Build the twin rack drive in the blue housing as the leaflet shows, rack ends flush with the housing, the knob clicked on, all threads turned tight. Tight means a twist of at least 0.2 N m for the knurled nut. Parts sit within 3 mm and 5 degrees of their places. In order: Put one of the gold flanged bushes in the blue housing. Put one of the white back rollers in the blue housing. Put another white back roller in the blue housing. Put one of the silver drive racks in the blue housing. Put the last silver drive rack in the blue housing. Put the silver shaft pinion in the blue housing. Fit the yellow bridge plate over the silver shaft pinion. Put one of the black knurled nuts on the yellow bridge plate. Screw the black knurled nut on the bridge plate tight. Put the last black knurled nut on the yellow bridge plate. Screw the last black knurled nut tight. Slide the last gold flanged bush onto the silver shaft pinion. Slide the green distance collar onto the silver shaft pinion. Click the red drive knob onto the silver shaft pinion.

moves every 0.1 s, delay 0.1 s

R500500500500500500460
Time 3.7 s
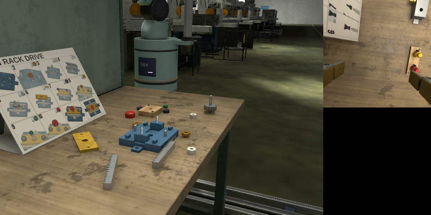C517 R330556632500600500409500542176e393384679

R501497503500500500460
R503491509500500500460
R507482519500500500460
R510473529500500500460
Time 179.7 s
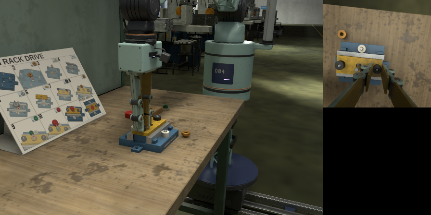C517 R486578466500600500449500414025e533443562

hold
hold
hold
hold
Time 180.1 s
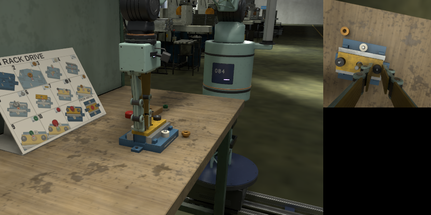C517 R486578466500600500464500407025e533443562

R500500500500517500500
R500500500500534500500
R500500500500540500500
R500500500500540500500
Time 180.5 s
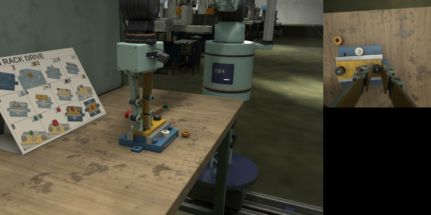C517 R486578466500600500436500423025e533443562

R500500500500541500500
R500500500500540500500
R500500500500540500500
R500500500500540500500
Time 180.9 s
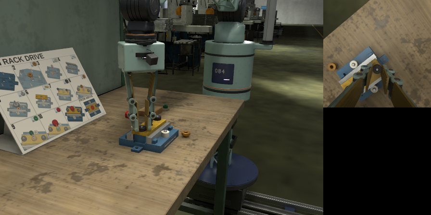C517 R486578466500600500404500474025e533443562

R500500500500541500500
R500500500500541500500
R500500500500540500500
R500500500500540500500
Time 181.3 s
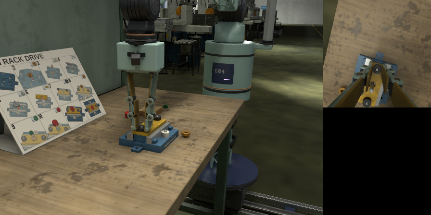C517 R486578466500600500406500534025e533443562

R500500500501540500500
R500500500501540500500
R500500500500541500500
R500500500499541500500
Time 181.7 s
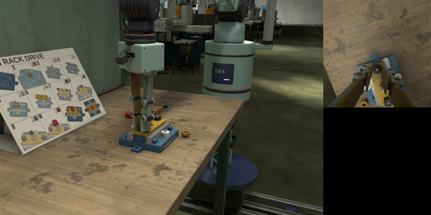C517 R486578466501600501442500582025e533444562

R499500500500540500500
R499500500500540500500
R500500500500540500500
R500500500500540500500
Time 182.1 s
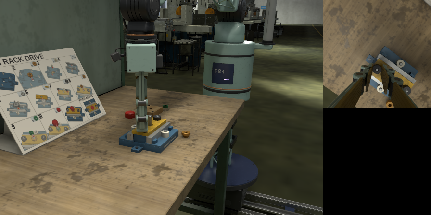C517 R486578466500600500500500600025e533443562

R499500500500541500500
R499500500500541500500
R500500500500540500500
R500500500500540500500
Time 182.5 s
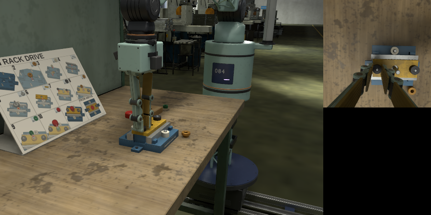C517 R486578466500600500557500582026e533443562

R500500500500541500500
R500500500500541500500
R500500500500541500500
R500500500500539500500
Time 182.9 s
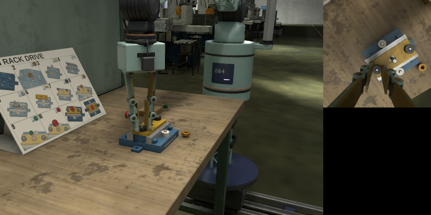C517 R486578466500600500594500534026e533443562

R500500500500529500500
R500500500500492500500
R500500500500482500500
hold
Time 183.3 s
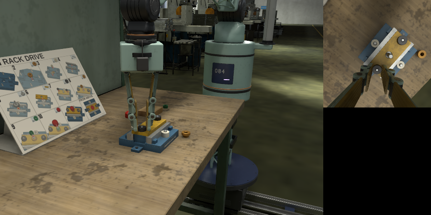C517 R486578466500600500598500519026e533443562

hold
hold
R500500500500500500510
R500500500500500500509
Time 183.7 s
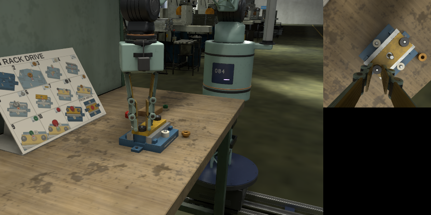C517 R486578466500600500598500520025e533443562

hold
hold
R500500500500496500500
R500500500500481500500
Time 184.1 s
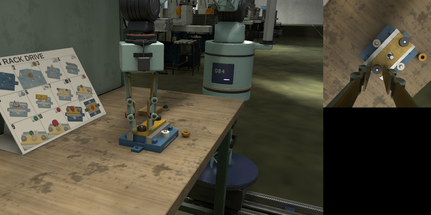C517 R486578466500600500598500520035e533443562

R500500500500469500500
R500500500500477500500
hold
hold
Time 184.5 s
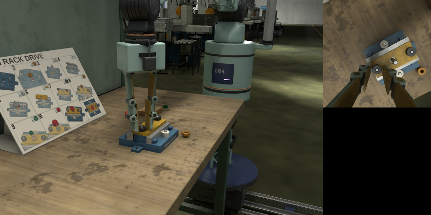C517 R486578466500600500586500550035e533443562

hold
R500500500500500500481
hold
hold
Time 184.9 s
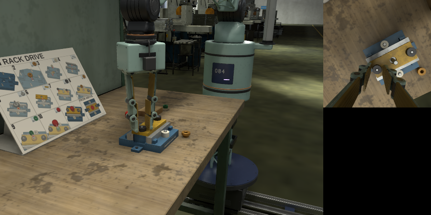C517 R486578466500600500587500550035e533443562

hold
hold
hold
R500500500500505500500
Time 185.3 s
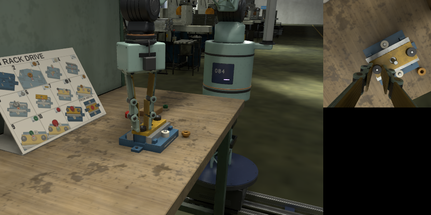C517 R486578466500600500587500550026e533443562

R500500500500513500500
R500500500500518500500
R500500500500520500500
R500500500500520500500
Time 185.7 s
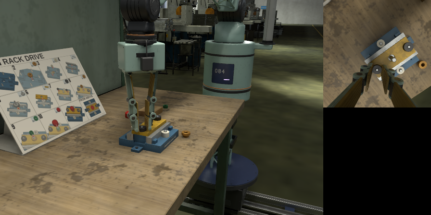C517 R486578466500600500594500533026e533443562

R500500500500520500500
R500500500500520500500
R500500500500520500500
R500500500500516500500
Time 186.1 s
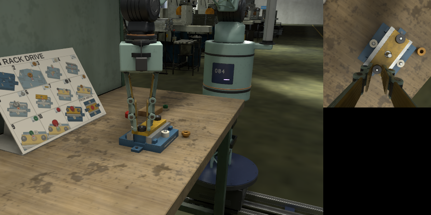C517 R486578466500600500600500504026e533443562

hold
hold
hold
R500500500500500500510
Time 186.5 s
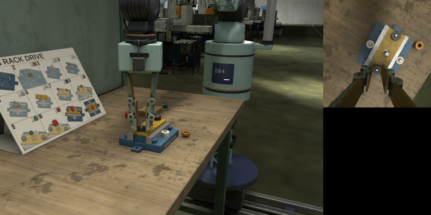C517 R486578466500600500600500493025e533443562

hold
hold
hold
hold
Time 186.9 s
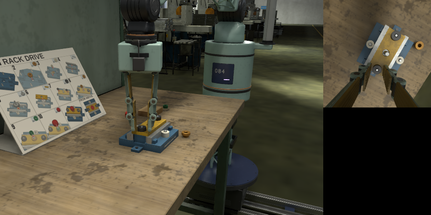C517 R486578466500600500600500493036e533443562

hold
hold
hold
R500500500500500500480
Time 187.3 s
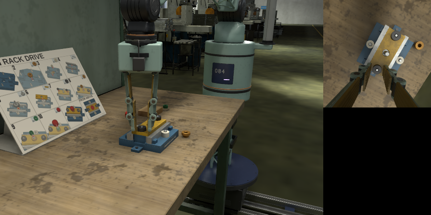C517 R486578466500600500600500493036e533443562

hold
hold
hold
hold
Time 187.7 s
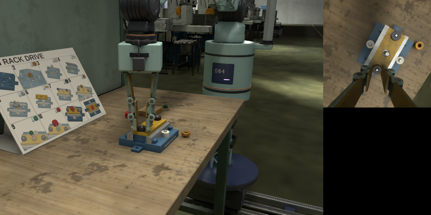C517 R486578466500600500600500493026e533443562

hold
R500500500500502500500
R500500500500505500500
R500500500500506500500
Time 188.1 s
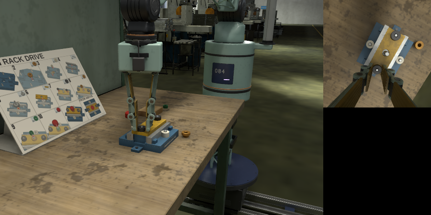C517 R486578466500600500600500492025e533443562

R500500500500506500500
R500500500500506500500
R500500500500505500500
R500500500500504500500
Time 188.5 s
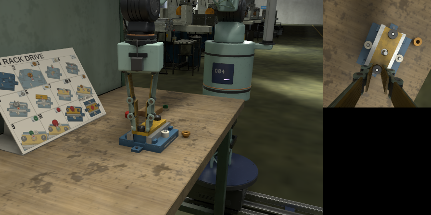C517 R486578466500600500599500484026e533443562

R500500500500504500500
hold
R500500500500502500500
R500500500500502500500
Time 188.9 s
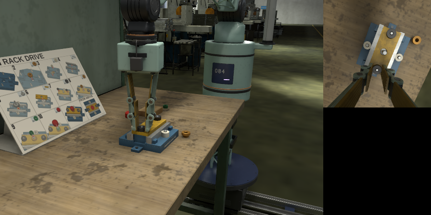C517 R486578466500600500598500481026e533443562

hold
hold
R500500500500501500510
hold
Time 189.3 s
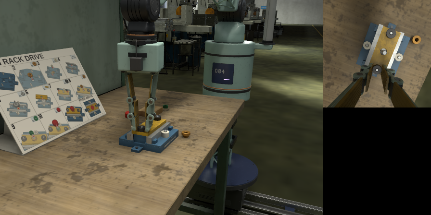C517 R486578466500600500598500480026e533443562

hold
hold
hold
hold
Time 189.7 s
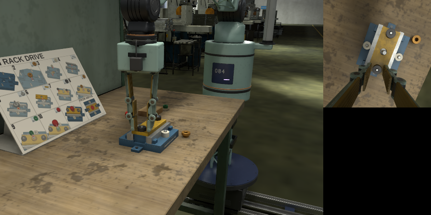C517 R486578466500600500598500479036e533443562

hold
hold
R500493500500500500510
R502485501500499500500
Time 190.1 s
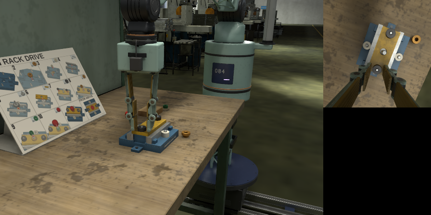C517 R486578466500600500598500479036e533443562

R511477507500494500500
R523475513500487500500
R535477520500475500500
R543483525501466500500
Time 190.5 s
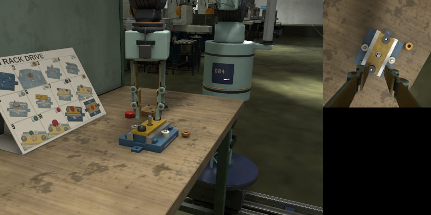C517 R493569470500600499600500493046e536432565

R546497527502462500500
R545509526502461500500
R541521525502461499500
R536528522502461499500
